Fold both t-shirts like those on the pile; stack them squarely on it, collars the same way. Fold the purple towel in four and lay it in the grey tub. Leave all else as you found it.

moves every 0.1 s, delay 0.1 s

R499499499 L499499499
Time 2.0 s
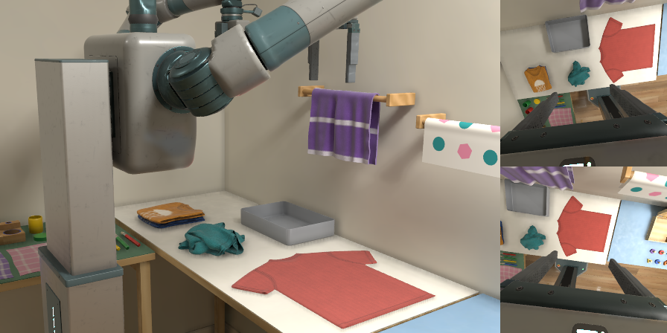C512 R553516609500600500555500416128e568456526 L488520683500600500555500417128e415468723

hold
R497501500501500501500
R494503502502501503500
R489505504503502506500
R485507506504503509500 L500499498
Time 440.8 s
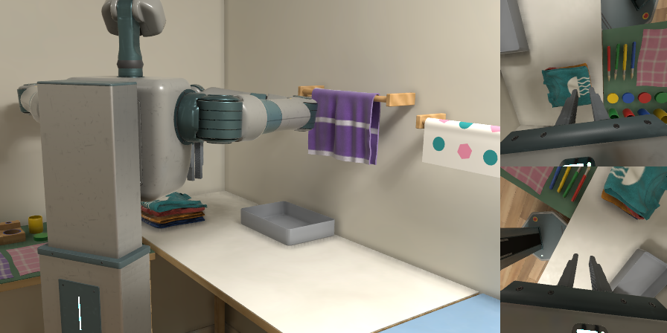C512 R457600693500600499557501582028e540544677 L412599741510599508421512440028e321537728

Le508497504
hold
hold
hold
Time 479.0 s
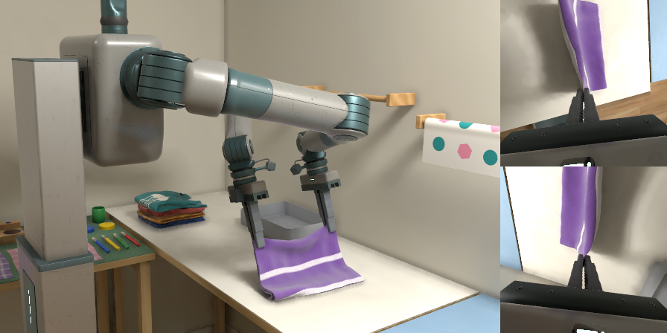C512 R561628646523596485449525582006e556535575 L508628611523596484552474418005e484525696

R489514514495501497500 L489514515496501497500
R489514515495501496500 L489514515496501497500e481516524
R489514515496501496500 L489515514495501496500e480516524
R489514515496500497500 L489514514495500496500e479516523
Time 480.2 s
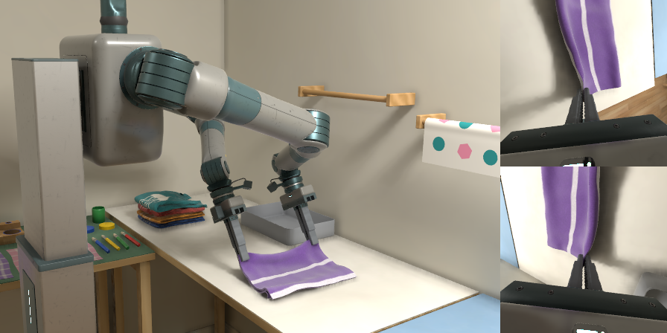C512 R551644661533589468455545577006e538547605 L498644626533589467545455423005e461544720

R490513514494500495500 L490514514493500495500
R491513513494500496500 L490514513493500495500
R491511511495501496500 L492512511494501496500
R493508508496501497500 L494508508496501497500
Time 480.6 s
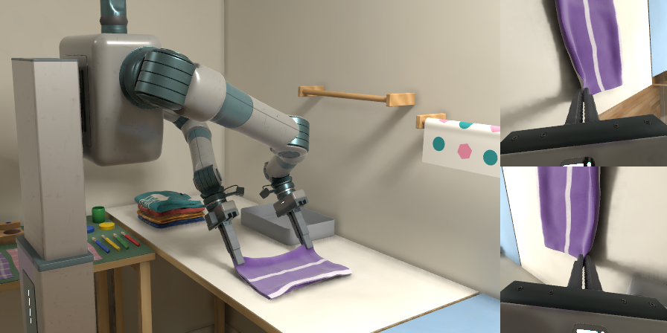C512 R548649666537584461458553574006e527552615 L494649631537584460543447427005e448551727

R496504504498500498500 L497504504
hold
L499500499
hold
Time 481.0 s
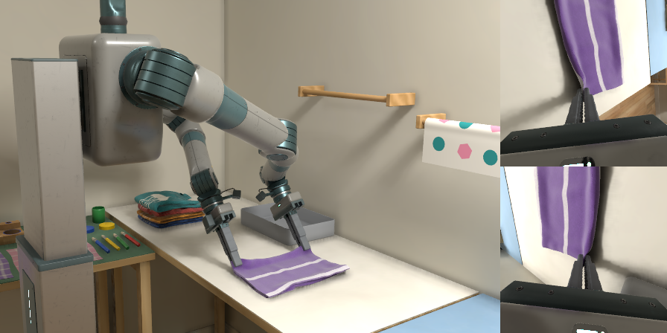C512 R546651668538582458459556572006e519555621 L493651633538582458541444428005e443553730

hold
hold
hold
L501499498
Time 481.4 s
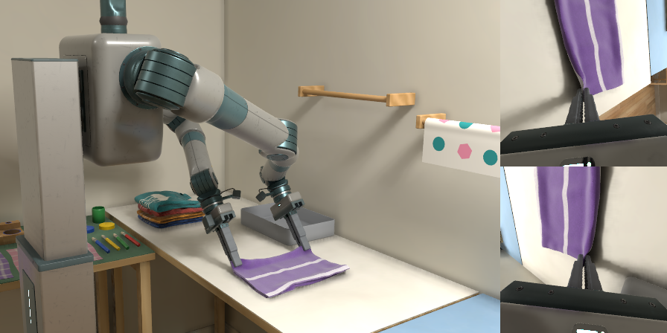C512 R546651668538582458459556573006e519555621 L493651633538582458541444428005e442553730

L502499497
hold
hold
hold
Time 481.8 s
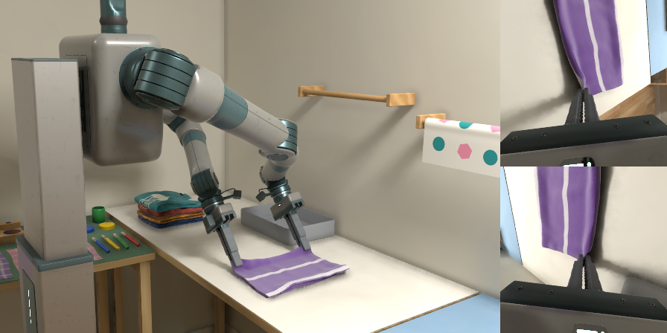C512 R546651668538582458459556573006e519555621 L494651633538582458541444428005e443553730

R498498500 L498499500e504495500
R497497501501500501500 L497498502501500501500e504493501
R495496503502500501500 L495497504502500501500e504491501
R494495504503500502500 L493496506503500502500e503490502
R492495506503500502500 L492495507504500502500
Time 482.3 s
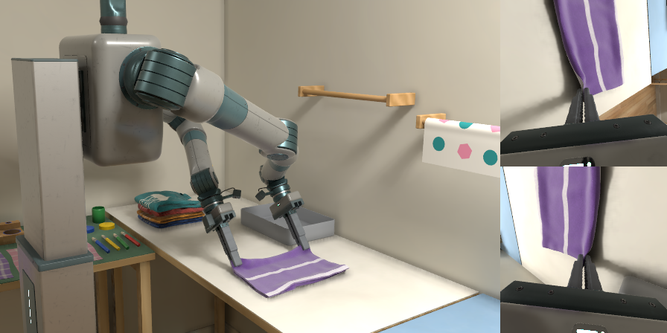C512 R546651669538583459459555573006e520555620 L493651634538583459542445427005e444552730

R492496507504500503500 L491496507504500502500
R492497507504500503500 L491497508504500502500
R492498507504500503500 L491498508504500502500
R491498507503500502500 L491499508504500503500
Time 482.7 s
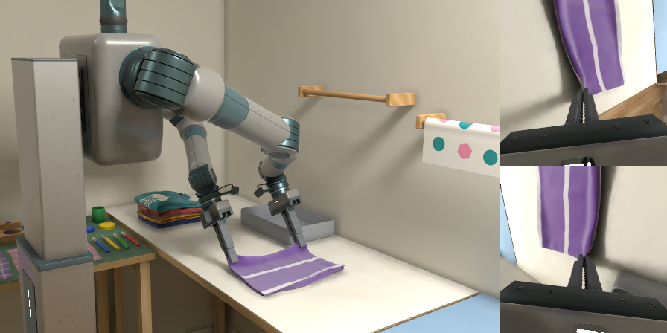C512 R543650671535586463457550575006e521554620 L490650636536586462543449425005e444549731

R491499507503500502500 L491500507
R491500507503499502500 L492501507503499502500
R491502506503499502500 L491502507503499502500e496500503
R491502506503499502500 L491503507503499502500e494502503
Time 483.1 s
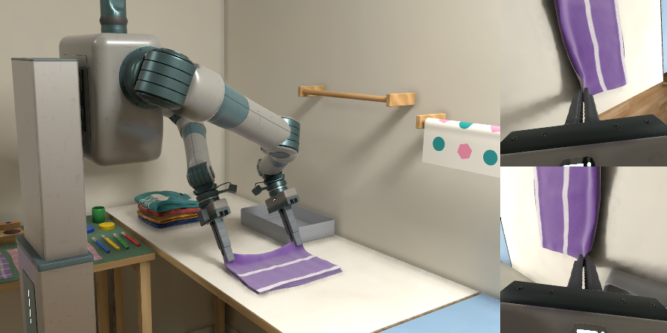C512 R540650674533588466456546577006e521553620 L487650640534588466544453424005e444547732

R492503506503500502500 L491503506503500502500e492504503
R493502505 L493503505
R494502504502500501500 L495502503502500501500
L497502502
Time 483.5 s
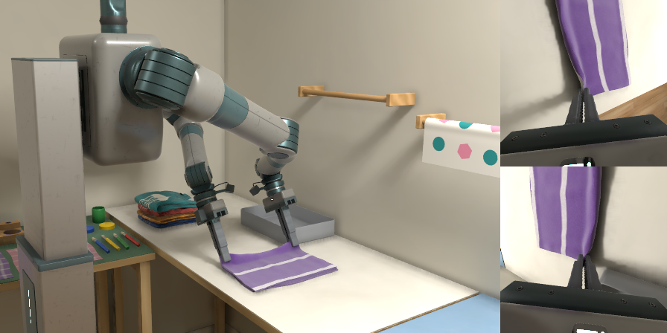C512 R538651677531590469454543578006e520554621 L484651642532589469546457422005e441548733

R498500500
hold
hold
hold
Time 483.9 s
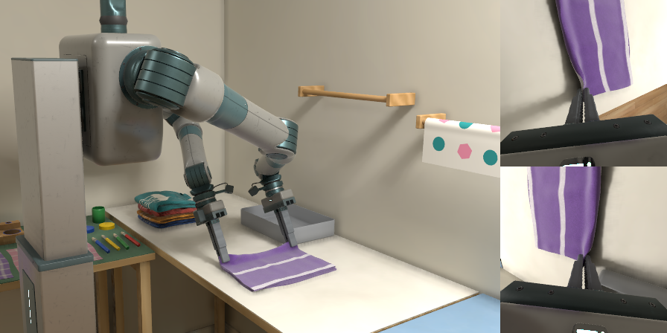C512 R537651678531590470454542578006e519554621 L484652643531590469546457422005e441549733

hold
hold
R501499498
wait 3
R499498500501500500517 L499498500501500500517
R498496502501500500518 L498496501501500501519
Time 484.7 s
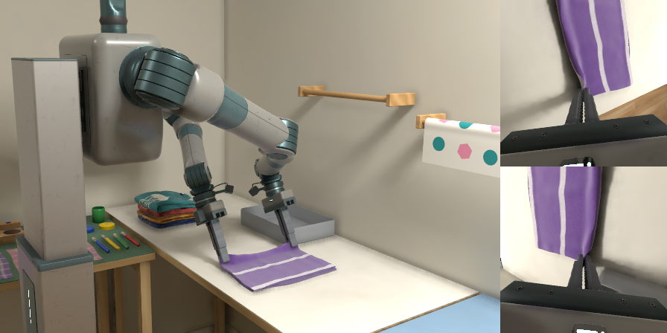C512 R537652678531590470454542578006e520554621 L484652643531590469546457422005e441549733

R497494502 L498495502
R497493502 L498494502501500501500
R497493501 L498494502
R497493501501499501500 L497493501501500500500
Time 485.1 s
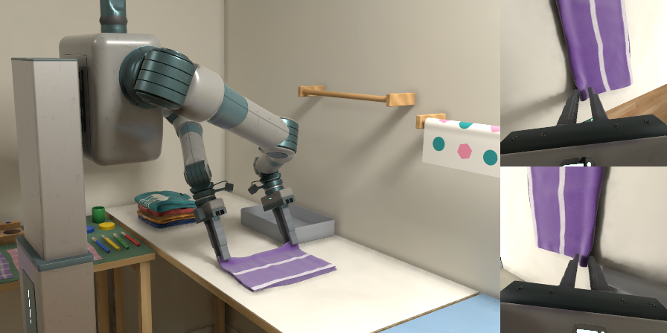C512 R536650679531590470454542579024e520554621 L483650644531590470546459422024e441547734

R497493501 L497493501501500500500
R497494501501500501503 L497494501501500500503e496499503
Re499496504 Le497499501
L499498500
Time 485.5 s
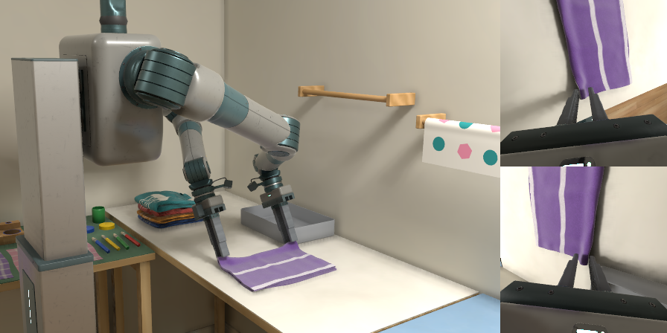C512 R535648680530591471453540579027e521553621 L482648645531591471546459421028e440546734

R499498499
hold
hold
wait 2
R499492499502499501500 L498493499502500502500
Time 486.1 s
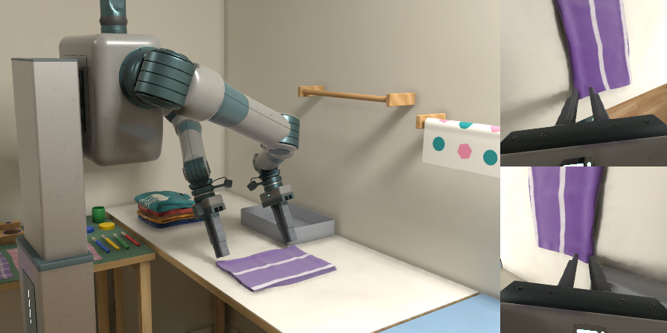C512 R535648680530591471453540579027e521551621 L482648645531591471546460421027e440546735

R498484500504499502500 L497485499504500503500
R498473500507500504500 L497474499507500505500
R499467498508502505503 L497467500509501506503
R503463494508506506500 L499463501508505506500
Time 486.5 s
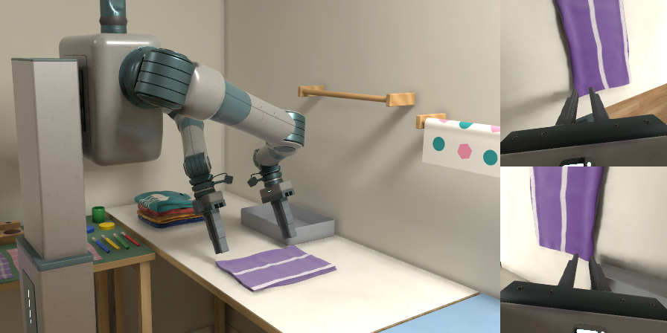C512 R535644680529593475452536580027e526549618 L482644645528593475548464420027e443542734

R507463488507510506500 L500464502507510506500e526454493
R512466482505512505500 L503467503506512505500e522454494
R514470478504512505503 L504470503505513505500e520455492
R517474475504512504500 L506474504504512504500e519454490
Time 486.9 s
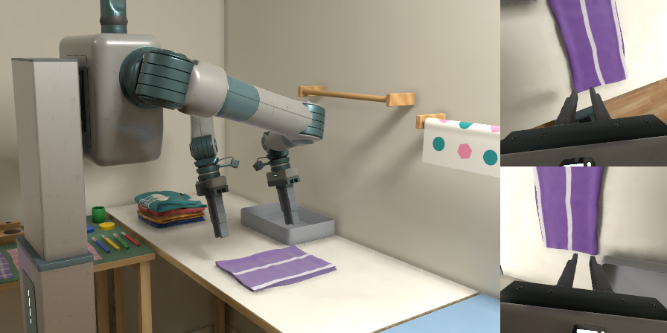C512 R537631677521596481458526587030e537542609 L482632646520596481542474413030e452528732

R519477473504512504500 L507477505504512504504e518455489
R520481471505513505500 L509481506505513504500
R521484471505514505500 L510484506505514505500
R520489472504516504500 L512489508504516504500e506483494
